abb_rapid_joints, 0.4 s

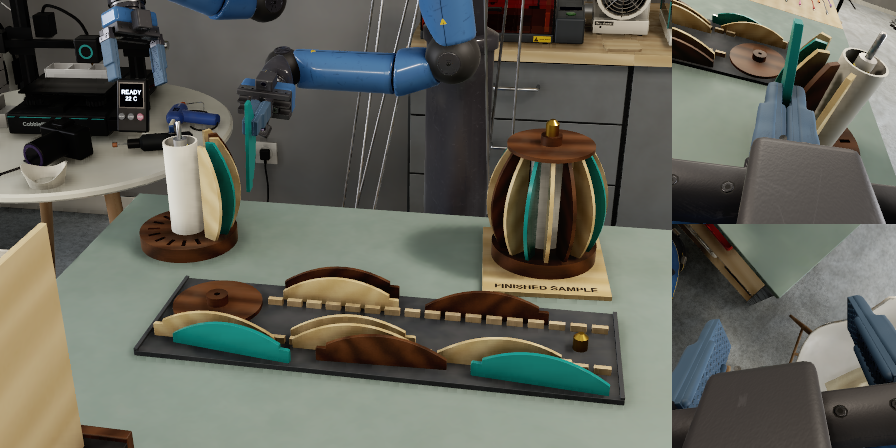R joints -15 23 94 31 -104 -95, 549 23 1072, 3 53 -85, 85 43 31, 94. L joints -34 -17 107 -81 -93 96, 397 267 1036, 51 84 -16, 86 -51 9, 5. Torso joints 802. Base. Camera 755 1780 1593, -28 -85 -43, -94 33 -2
T_ROB_R: MoveAbsJ [-14.6,23.3,94.0,31.5,-103.9,-95.5], vmax, fine, tool0;
T_ROB_R: g_MoveTo 94.0;
T_ROB_L: MoveAbsJ [-34.0,-17.4,107.2,-81.0,-92.7,95.7], vmax, fine, tool0;
T_ROB_L: g_MoveTo 4.8;
Set_torso [802.5];
Set_base [0.0,0.0,0.0];

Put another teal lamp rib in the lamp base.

T_ROB_L: MoveAbsJ [-37.8,-11.6,95.3,-89.9,-86.9,96.3], vmax, fine, tool0;
T_ROB_L: g_MoveTo 0.0;
Set_base [-0.1,-0.1,0.0];
